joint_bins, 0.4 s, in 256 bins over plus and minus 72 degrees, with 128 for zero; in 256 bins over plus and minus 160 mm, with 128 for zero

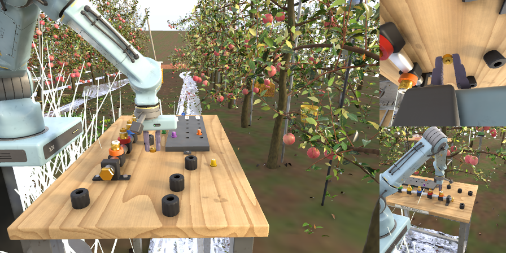R joints 49 49 43 107 -61 51 -88, 533 -170 898, 1 0 -100, 100 9 1, 18. Torso joints 547. Camera 638 -800 1155, 1 95 -30, 100 -1 0

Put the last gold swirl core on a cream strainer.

150 112 139 143 135 130 116 30 127
